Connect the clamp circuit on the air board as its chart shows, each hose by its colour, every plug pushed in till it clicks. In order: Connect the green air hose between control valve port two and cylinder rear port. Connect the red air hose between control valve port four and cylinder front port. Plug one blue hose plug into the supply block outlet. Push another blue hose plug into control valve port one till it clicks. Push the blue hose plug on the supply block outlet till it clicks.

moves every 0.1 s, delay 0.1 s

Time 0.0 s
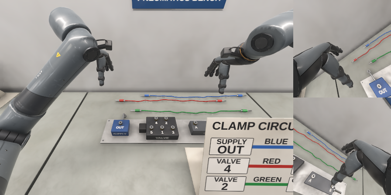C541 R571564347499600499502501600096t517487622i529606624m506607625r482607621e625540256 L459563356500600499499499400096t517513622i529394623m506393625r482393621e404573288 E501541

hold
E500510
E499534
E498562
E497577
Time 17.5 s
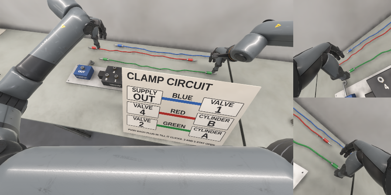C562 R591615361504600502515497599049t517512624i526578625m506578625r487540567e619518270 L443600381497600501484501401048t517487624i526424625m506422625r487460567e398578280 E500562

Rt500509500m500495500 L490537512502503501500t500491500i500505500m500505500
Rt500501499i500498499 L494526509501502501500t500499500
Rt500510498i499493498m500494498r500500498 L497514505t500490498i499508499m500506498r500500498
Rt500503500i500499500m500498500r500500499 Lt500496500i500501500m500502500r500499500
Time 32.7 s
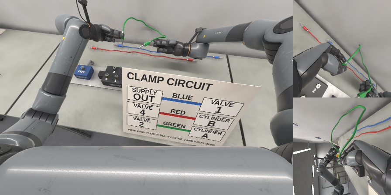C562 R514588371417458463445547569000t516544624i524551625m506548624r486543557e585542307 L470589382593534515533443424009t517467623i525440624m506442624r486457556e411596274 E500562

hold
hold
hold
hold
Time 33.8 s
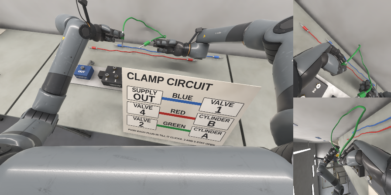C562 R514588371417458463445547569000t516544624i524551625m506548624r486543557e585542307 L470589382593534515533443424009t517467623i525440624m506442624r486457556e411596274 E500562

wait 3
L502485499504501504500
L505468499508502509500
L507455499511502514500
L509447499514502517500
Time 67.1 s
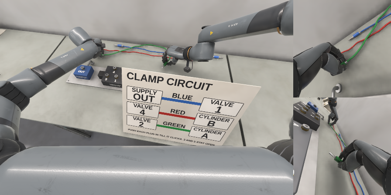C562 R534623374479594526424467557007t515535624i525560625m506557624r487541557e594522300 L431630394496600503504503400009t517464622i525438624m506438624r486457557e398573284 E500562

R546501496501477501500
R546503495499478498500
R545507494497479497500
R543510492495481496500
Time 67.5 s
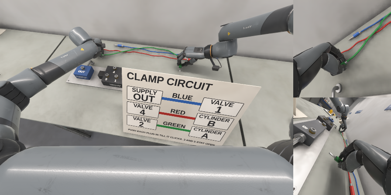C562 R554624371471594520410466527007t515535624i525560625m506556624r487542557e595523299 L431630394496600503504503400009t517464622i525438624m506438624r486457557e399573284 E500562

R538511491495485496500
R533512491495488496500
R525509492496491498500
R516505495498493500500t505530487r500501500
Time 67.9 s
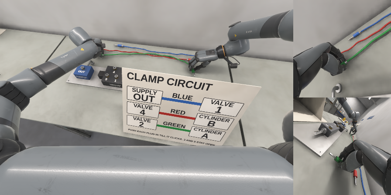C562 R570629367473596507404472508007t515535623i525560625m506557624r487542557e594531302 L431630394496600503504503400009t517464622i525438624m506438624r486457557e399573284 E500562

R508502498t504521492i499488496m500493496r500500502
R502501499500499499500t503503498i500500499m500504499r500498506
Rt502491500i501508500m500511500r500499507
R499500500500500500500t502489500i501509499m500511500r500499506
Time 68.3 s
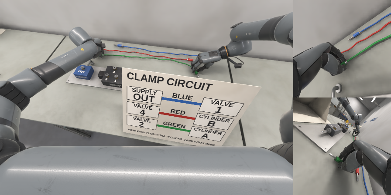C562 R574630365473596505404473503012t516534623i525563625m506562624r487541562e594535303 L431630394496600503504503400009t517464622i525438624m506438624r486457557e399573284 E500562

Rt501489501m500509501r500499505
R500500500i500503500m500503500
hold
R501499500t500495500
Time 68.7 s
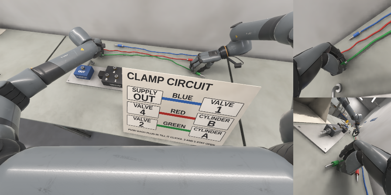C562 R574630366473596505404473503027t517526623i526570625m506569624r487540567e594535303 L431630394496600503504503400009t517464622i525438624m506438624r486457557e399573284 E500562

R501491500t500495500
R500480500t500496500
R500473500t500501500
R500473499
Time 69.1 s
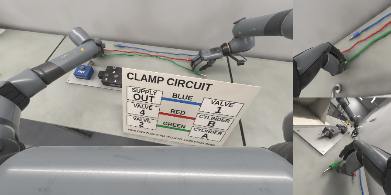C562 R574624365473596505404473503031t517521623i526570625m506569624r487540567e594531302 L431630394496600503504503400009t517464622i525438624m506438624r486457557e398573284 E500562

R500483500
R500495500
Rt500501500
hold
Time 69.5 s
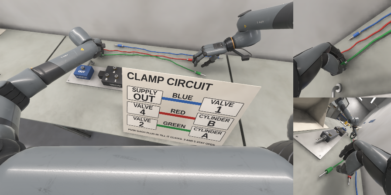C562 R574618365473596505404473503029t517523623i526570625m506569624r487540567e595526300 L431630394496600503504503400009t517464622i525438624m506438624r486457557e399573284 E500562

Lt504478490m500512494
R500499499500501500500
R500498499501508501500
R501496498502517503500
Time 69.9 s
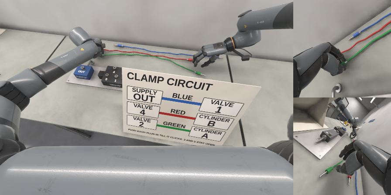C562 R574618365473596505404472506029t517524623i526570625m506569624r487540567e596525300 L431630394496600503504503400009t517464622i525438624m506439624r486457557e399573284 E500562

R501495497503523506500e520484480
R501493497504527509500
R501493497503530508500
R499494497502532506500e530493463
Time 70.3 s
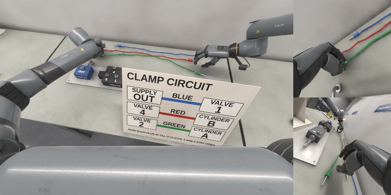C562 R574615365468592523419461543029t517524623i526569625m506569624r487540567e607518288 L431630394496600503504503400009t518464622i525438624m506439624r486457557e399573284 E500562

R498494498500533504500e527495463
R499493499497533501500e520494467
R499494499493531498500
R500496498489530496500
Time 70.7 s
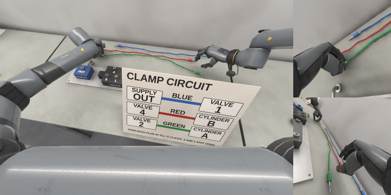C562 R575613365480593531451463579029t517524623i526569625m506569624r487540567e616515274 L431630394496600503504503400009t518464622i525438624m506439624r486457557e398573284 E500562

R501497499487529496500
R502499499486528496500e501499497 L500500500
R502501499486527496500e504508499
R502502499487526497500e503512504
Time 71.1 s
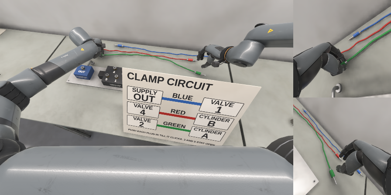C562 R576613363495599515489484598029t517524623i526569625m506569624r487540567e617515272 L431630394496600503504503400009t518464622i525438624m506439624r486457557e399573284 E500562

R503503500490526497500
R502504500492526498500
R501504500495525498500
R502504500497523497500
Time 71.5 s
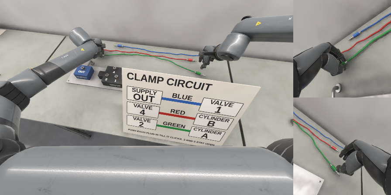C562 R576614362500600503528497596029t517524623i526569625m506569624r487540567e614517278 L431630394496600503504503400009t518464622i525438624m506439624r486457557e399573284 E500562

R502503500499519497500
R501502500500515498500
R500501500500508498500
hold
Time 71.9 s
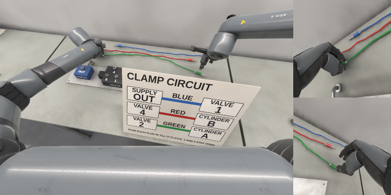C562 R577615362504600501548497588029t517524623i526569625m506569624r487540567e611518283 L431630394496600503504503400009t518464622i525438624m506439624r486457557e399573284 E500562

hold
hold
R500514499 Lt502478491
R500528500e492509514
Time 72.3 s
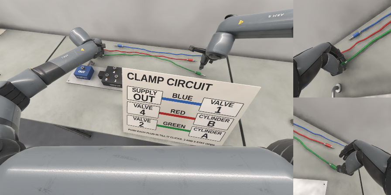C562 R577618362504600501548497588029t517524623i526569625m506569624r487540567e610518285 L431630394496600503504503400009t517464622i525438624m506439624r486457557e399573284 E500562

R499533500
R499529500500501500500
R500522499
R500513499
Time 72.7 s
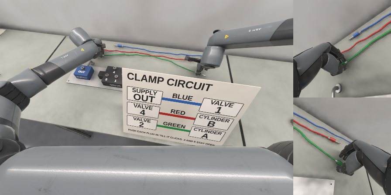C562 R577630361505600500549497587029t517524623i526569625m506569624r487540567e607524290 L431630394496600503504503400009t517464622i525438624m506439624r486457557e399573284 E500562

R500505500
hold
hold
hold
Rt500504500i500496500m500496500
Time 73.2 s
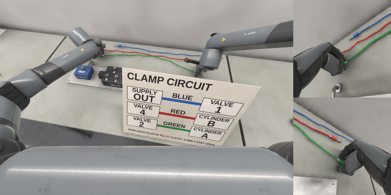C562 R577631362504600501549497587029t517524623i526569625m506569624r487540567e607524291 L431630394496600503504503400009t517464622i525438624m506439624r486457557e399573284 E500562

Rt501506499i500496499m500497499r500500499
R501502500t501515497i499492498m500494498r500500497
Rt502522493i499489497m500490496
Rt502517495i499492498m500492498r500500497
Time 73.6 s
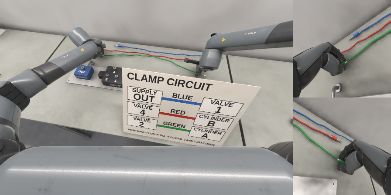C562 R577632362504600501549497587014t517533622i525563623m506564623r487540565e607524291 L431630394496600503504503400009t517464622i525438624m506439624r486457557e399573284 E500562

Rt501508498i500495499m500496499r500500497
Rt502513496i499492498m500493498r500500497
Rt502519492i499489496m500491496r500500497
Rt503520492i499488496m500490496r500500497
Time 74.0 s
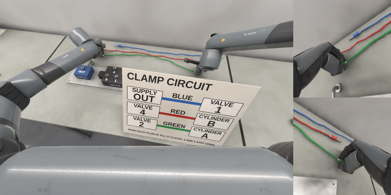C562 R577632362505600501549497587010t517535621i525562624m506562623r487540561e607524291 L431630394496600503504503400009t517464622i525438624m506439624r486457557e399573284 E500562

Rt503522492i499487496m500489496
Ri499486496m500488496r500501498
Rt503522491r500501498
Ri499486495m500488495
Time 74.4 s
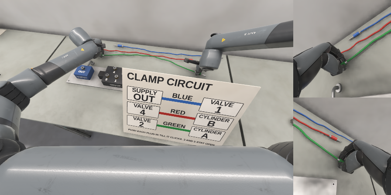C562 R577632362505600501549497587009t517536622i525562624m506562624r487541558e607524291 L431630394496600503504503400009t517464622i525438624m506439624r486457557e399573284 E500562

R497494499498499503500 L502494498499500498500
R492480497496497507500r500501499 L505483495498499495500
R486469495497496512500 L508472491498498491500
R480465492499497517500 L511465485498496487500
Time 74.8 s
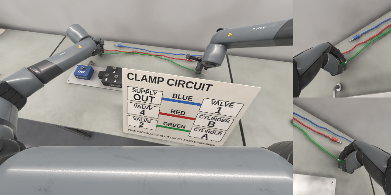C562 R573624360494600497546505589009t517536622i525562624m506561624r487542557e610521285 L433623392504600501505501400009t517464622i525438624m506439624r486457557e396571282 E500562

R477469490502498520500 L513466482498494484500
R476475490504500522500 L513472480498492481500e484492485
R476482490506502524500 L512479480497491480500
R477486491508503527500 L512482480497491480500
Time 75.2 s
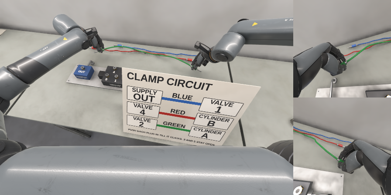C562 R562613356463593503542514590009t517536622i525562624m506561624r487542556e618520274 L439610383530595500516495401009t517464622i525438624m506439623r486457557e389567276 E500562

R477489492509502530500e512506479 L512484480498492479500
R477492492511501534500e510509484 L512485479498492479500
R479494493510499533500e503505496 L510488482498492482500
R485496495506497525500e493492510 L508492487500495486500
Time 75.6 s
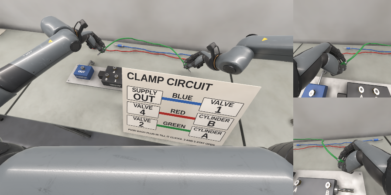C562 R552608354429569515537518591009t517536622i525562624m506561624r487542556e621522268 L445604376554584503525487404009t517464622i525438624m506439623r486457557e386568269 E500562

R489497498503496519500e490490515 L506495491500497489500
R489497497502495516500e494499511 L505496492500497490500
R487497495501493517500e497506510 L507495490501496490500
R483494494498488520500e492506518 L511494485502496486500
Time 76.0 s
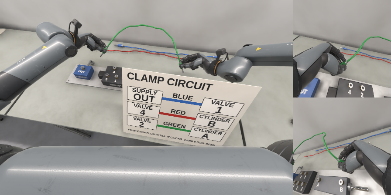C562 R545605352410542511522523595009t517536622i525562624m506561624r487542556e619521273 L449601371569572508529483406009t517464622i525438624m506439623r486457557e383570261 E500562

R477492493494481522500e485503527 L515494482504496481500
R472492493491477520500 L516498482506497480500
R468493495492477517500 L516501482508497480500
R465496497496478513500 L517504484510497481500
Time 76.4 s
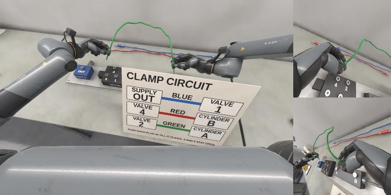C562 R532601349403513478484533593009t517536622i525562624m506561624r487542556e610523287 L456598363586549518529483406009t517464622i525438624m506439623r486457557e383578249 E500562

R464499497501480511500 L518506484512498482500
R465503498508485510500 L518509485514498484500
R466507498513489509500 L517510485514497486500
R469509498516492508500e482527517 L516510487514496488500
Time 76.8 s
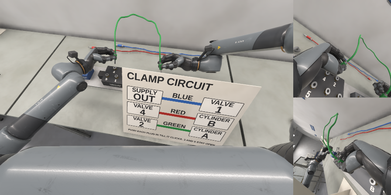C562 R516602347411502455456519588009t517536622i525562624m506561624r487542556e600534298 L463601357593522529531494405009t517464622i525438624m506439623r486457557e393594236 E500562

R473507499517496508500e483523514 L515509490513496490500
R479506499515498507500e490521507 L512508492510496492500
R486504499511500506500e495518503 L508506494507496494500
R493502499 L505503496504498497500
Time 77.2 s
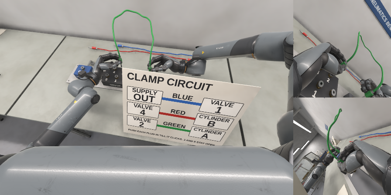C562 R508605346413504451451497587009t517536622i525562624m506561624r487542556e595541302 L468603354593507536536504407009t517464622i525438624m506439623r486457557e403602230 E500562

hold
R500499500500500500500 L500500500
R500500500
Lt504478491i499514495m500510496
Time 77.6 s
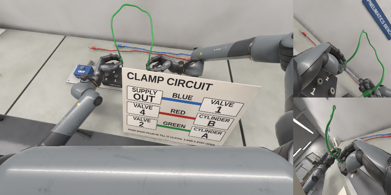C562 R507605346413503452452494587009t517536622i525562624m506561624r487542556e594543303 L468604354593504537537506407009t517464622i525438624m506439623r486457557e405604228 E500562

hold
hold
hold
hold
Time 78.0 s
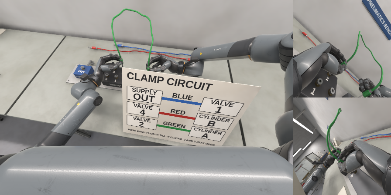C562 R506605346413503452452494587009t517536622i525562624m506561624r487542556e594544303 L468604354593504537537506407009t517464622i525438624m506439624r486457557e405604229 E500562

hold
hold
hold
hold
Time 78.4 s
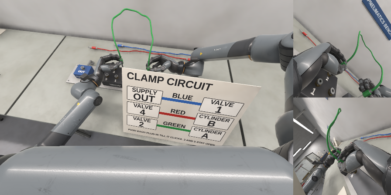C562 R506605346413503452452494587009t517536622i525562624m506561624r487542556e594544303 L468604354593504537537506407009t517464622i525438624m506439624r486457557e405604228 E500562

hold
hold
hold
R500503502499500500500 L499506503
R499506503498500500500 L498511505499500499500
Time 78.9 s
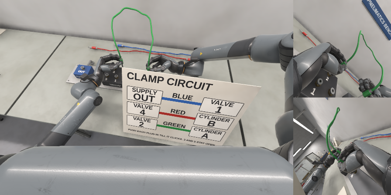C562 R506605347413503452452494587009t517536622i525562624m506561624r487542556e594544303 L468604354593504537537506407009t518464622i525438624m506439624r486457557e405604229 E500562

R499507503 L499510504
R500506501 L500507502
R500506499t504521491m500488494r500501500 L500506500
R500506499 L500506499
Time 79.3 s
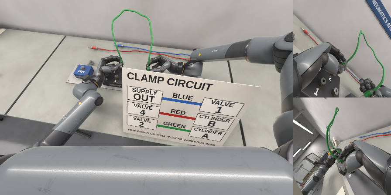C562 R506608347413502452451496587009t517536622i525562624m506561624r487542556e593546303 L468608355593504537537505407009t518464622i525438624m506439624r486457557e404604230 E500562

R500506500 L500506499
R500506500 L500505500t503476490i499516494m500512494
L500503500
hold
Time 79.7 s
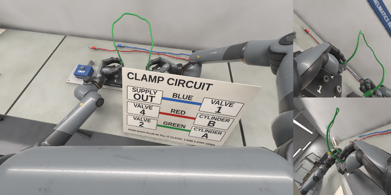C562 R506610347413502452452495587009t518536622i525562624m506561624r486543556e592548303 L468610355593504537537505407008t517464622i525439624m506439624r486457557e404604231 E500562

hold
hold
hold
R501504501501500497500 L500503501498500504500
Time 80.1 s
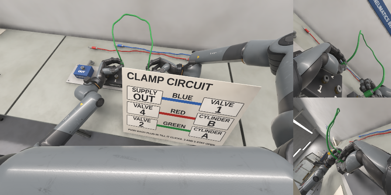C562 R506610347412502452452495587009t517536622i525562624m506561624r486543556e592548304 L468610355593504537537505407008t517464622i525439624m506440623r486457557e404604231 E500562

R501508501503500495500 L500506501497500509500
R501510501503500494500 L500508501497500509500
R501510501502500495500t502516494i499489496m500491495 L500509501497500507500t502482493i499512496m500508497
R500504501502500497500t500506499i500496499m500497499 L500504501497500505500t500494498i500504499m500502499
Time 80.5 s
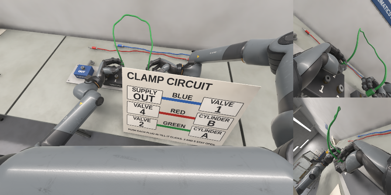C562 R506613348413509452451495587009t518536622i525562624m506561623r486543556e591547305 L468612356592514537536506407008t518464622i525439624m506441623r486457557e405605231 E500562

R500499500t499500500i500501500m500501501 L499500500t500501500i500499500m500499501
R500497499t499499500m500502501 L500498500t500501500m500498500
R500496498500500499500t500499499i500502500m500503500 L500497500t500502500i500499500m500498500
R500495499501500496500t500499500i500502500 L501494499498500505500t500502500i500498500m500497500
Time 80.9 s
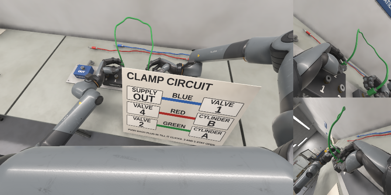C562 R506612347413512452451495587013t518533623i525563624m506562624r486543556e592545303 L468612356591518537536504407012t518466623i525437624m506439623r486457557e406605230 E500562

R499494499503500494500t500499500 L502493499497500510500m500498500
R499494499505500493500t500499500 L502493500496500512500
R499495499505500492500t500499500i500499500r500500501 L502492501495500512500i500501500
R499494499505500492500t500499500i500499500r500499502 L502492501495500512500m500501500
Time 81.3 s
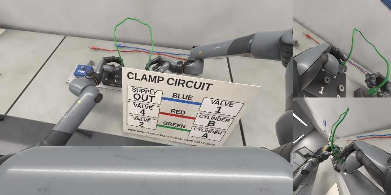C562 R506610347414522453451495587016t518532622i525565624m506564624r486543556e593538303 L468610356588533535536505407015t518468623i525435624m506436624r486457557e407606231 E500562

R499494499504500492500t500498500r500498504 L502493501496500511500
Rt499497500i500501500m500501500r500499505 L501495501498500507500
R500499500501499498500t499498501r500499504
Rt499498501m500501501r500499504
